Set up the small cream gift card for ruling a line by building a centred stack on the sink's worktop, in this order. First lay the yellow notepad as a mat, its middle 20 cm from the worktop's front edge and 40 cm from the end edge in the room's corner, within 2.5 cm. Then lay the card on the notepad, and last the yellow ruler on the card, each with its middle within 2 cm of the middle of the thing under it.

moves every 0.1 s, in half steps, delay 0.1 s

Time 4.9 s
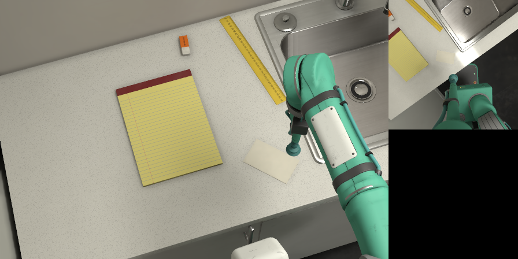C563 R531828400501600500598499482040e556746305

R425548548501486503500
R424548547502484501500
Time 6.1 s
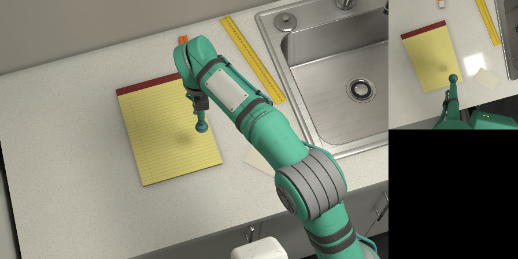C563 R480861432501600499599499516040e530760351

R428548544501484503500
R430550544502486504500
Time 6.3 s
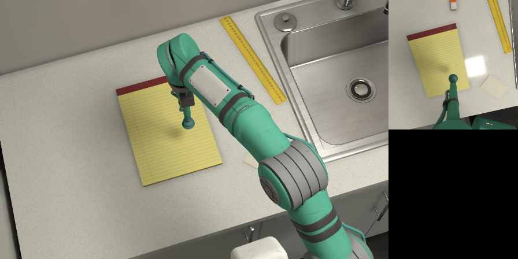C563 R471866437501600499598499522040e524765358

R442542537503490502500
R458532526
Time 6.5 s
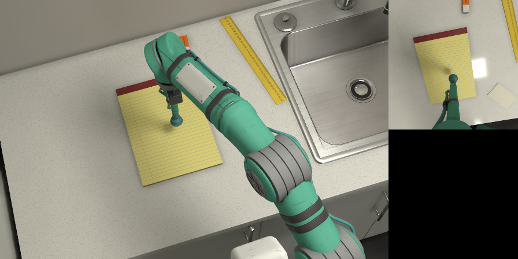C563 R463873443501600499596499527040e516775366

R477516514
R492504505
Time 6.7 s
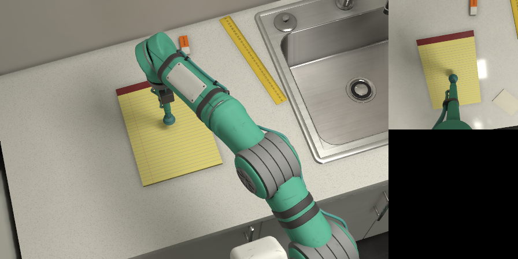C563 R460875445501600499596499528040e514777368

hold
hold
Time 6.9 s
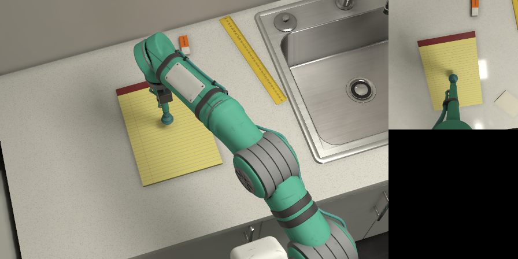C563 R459876445501600500596499528040e514778368

hold
hold
hold
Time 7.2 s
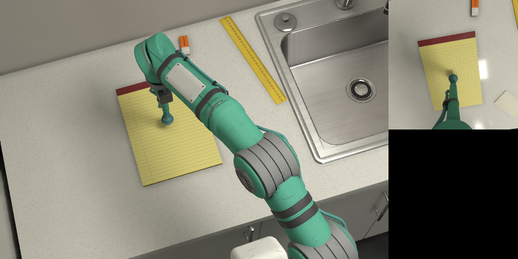C563 R459876445500600500596500528040e514778368

R504494498
hold
hold
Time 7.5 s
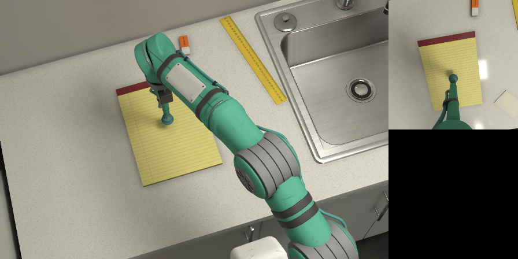C563 R459875445500600500596500528040e514777368

hold
R500512500500500500460
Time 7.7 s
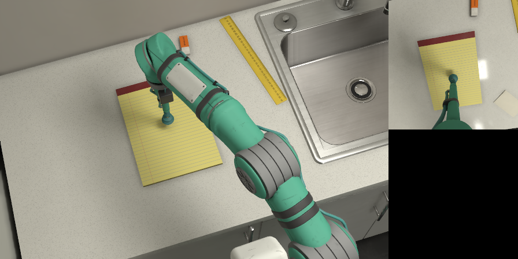C563 R460875445500600500596500527040e514777368

R499526502
R499534502
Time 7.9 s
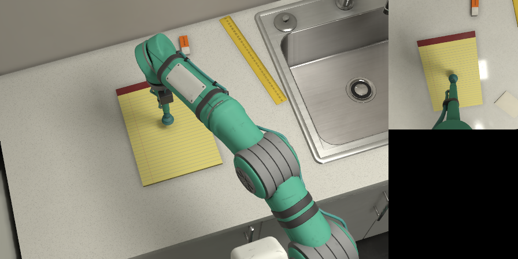C563 R459878445501600500596500527040e513779369

R499532502
R500526500
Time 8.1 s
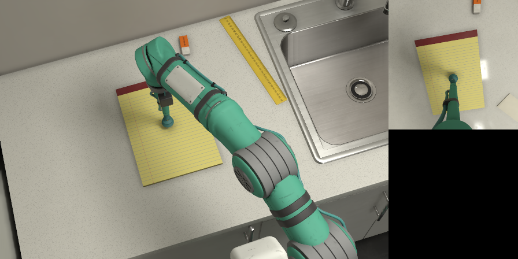C563 R459881446501600500596499528000e513779369

R501518498
R501506498
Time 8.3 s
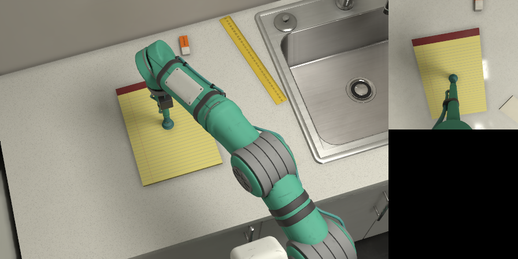C563 R459884446501600500596499527000e512781370

hold
hold
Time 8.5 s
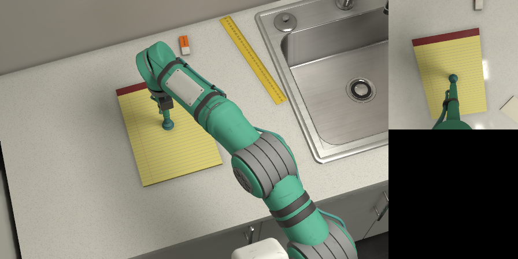C563 R459884445500600500596500527000e512781370

R500490500
R500474496
R497456475
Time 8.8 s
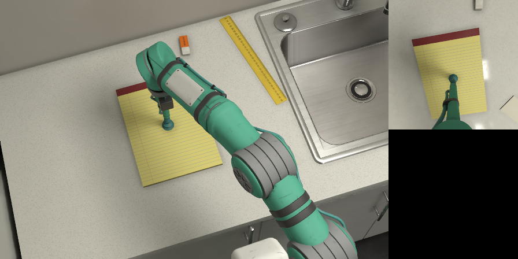C563 R459884445500600500596500527000e512781370

R497452448
R495464424
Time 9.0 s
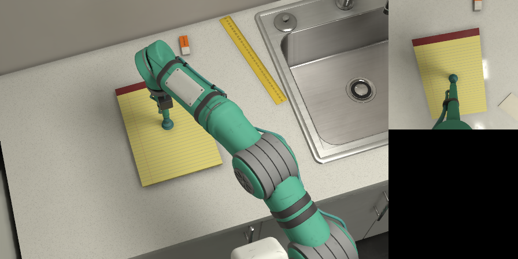C563 R459880443500600500596500527000e513778368

R494482411
R493500409
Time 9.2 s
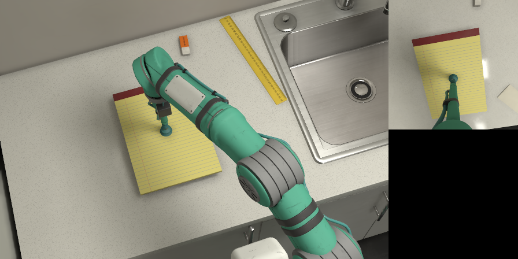C563 R458876435500600501596500527000e515772361

R495510414
R496512434
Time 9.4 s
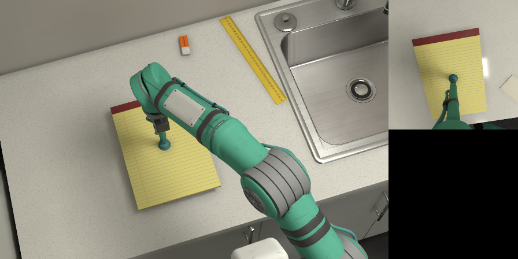C563 R457877422500600501596499527000e517767352

R496512457
R498506480
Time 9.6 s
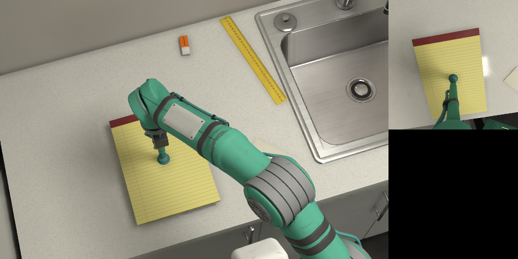C563 R456878415500600501596499527000e517766350

R500500496
hold
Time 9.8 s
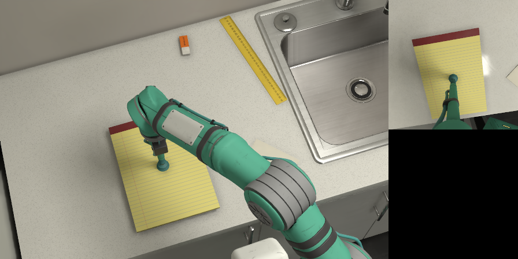C563 R456880414501600500596499527000e517766349

hold
hold
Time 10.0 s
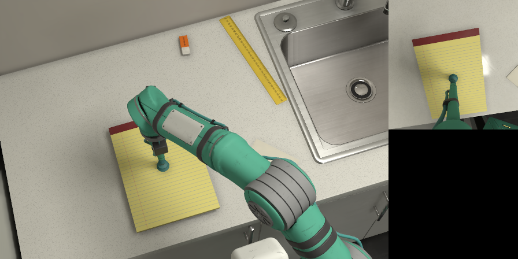C563 R456880414500600500596500527000e517766349

hold
R500498504
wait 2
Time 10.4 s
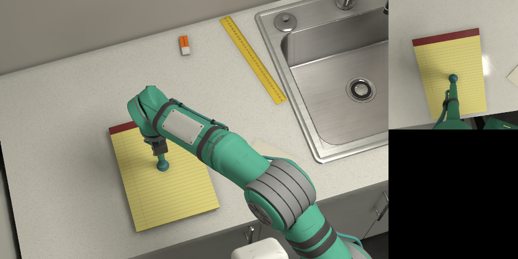C563 R456880414500600500596500527000e517766350

hold
R502506501
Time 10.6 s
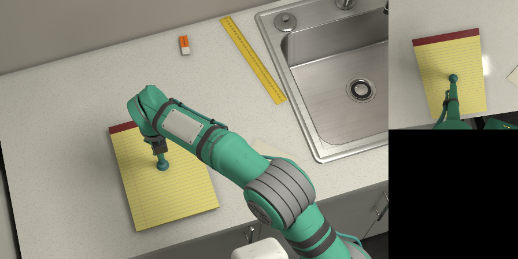C563 R456880414500600500596500527000e517766350

R502514501
R500518500
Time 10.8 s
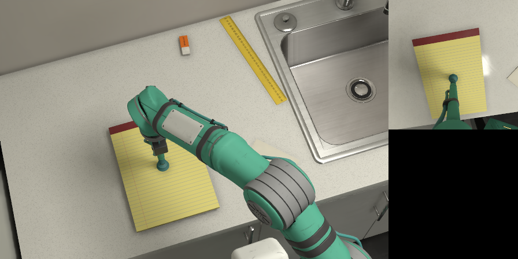C563 R456881414500600500596500528000e517766350

R500514500
R502510501
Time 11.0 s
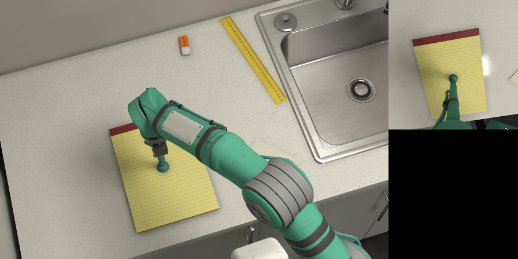C563 R456883414500600500596500528000e516767350

R502506501500500500530
hold
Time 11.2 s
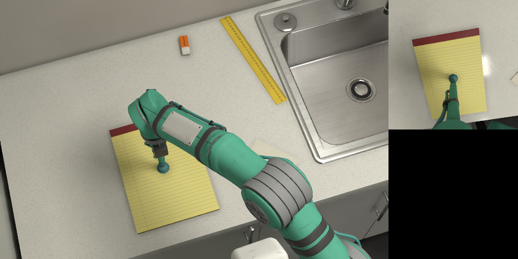C563 R456884414500600500596500528000e516767351

hold
hold
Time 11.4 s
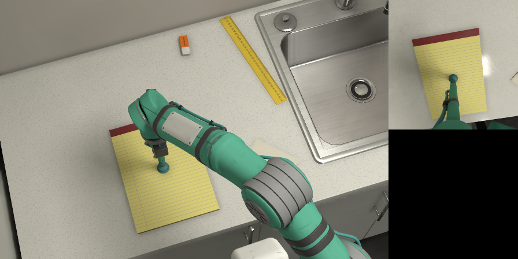C563 R456884414500600500596500528000e516767351

hold
hold
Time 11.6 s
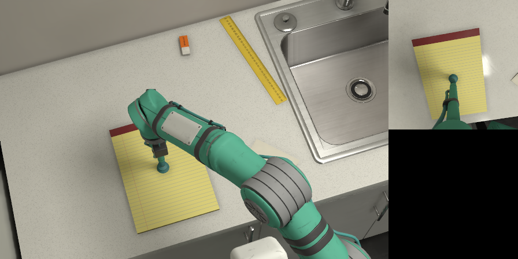C563 R456885414500600500596499528040e516767351

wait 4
R505498496
hold
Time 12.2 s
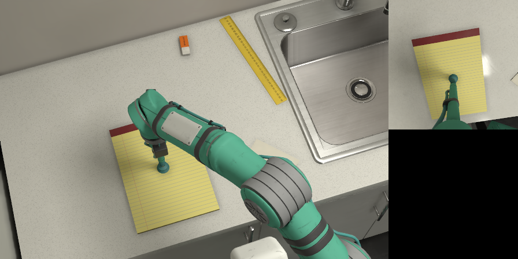C563 R456885414501600500596499528040e516767351

hold
hold
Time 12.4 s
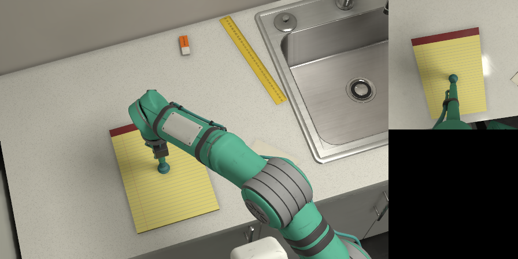C563 R456885414501600500596499528040e516767351

R503478499
R510458499
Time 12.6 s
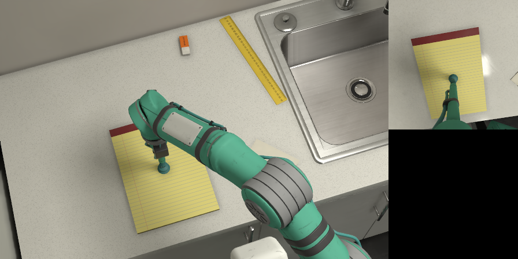C563 R456884414501600500596499528040e516767351

R537446502
R566448503
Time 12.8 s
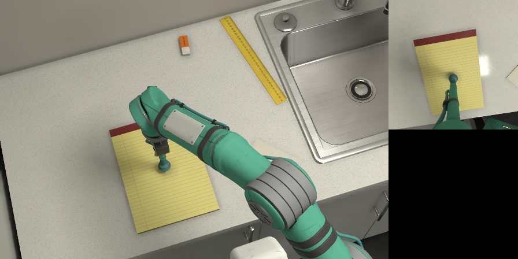C563 R458879414500600500596499528040e518765349

R589464504
R601484504
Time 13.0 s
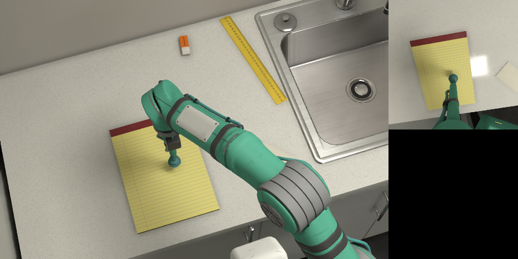C563 R466874414500600501596500528040e523762347

R605496506
R605500506
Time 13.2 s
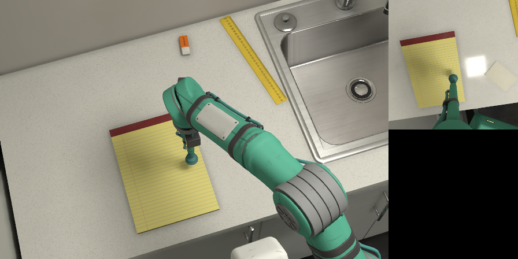C563 R481873415500600500596500528040e532758343

R606500504
R606500504
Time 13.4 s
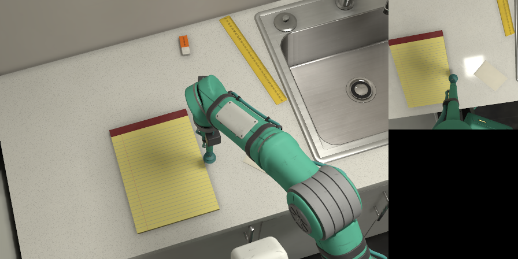C563 R489873416500600500596500528040e535757342

R605500506
R603502505
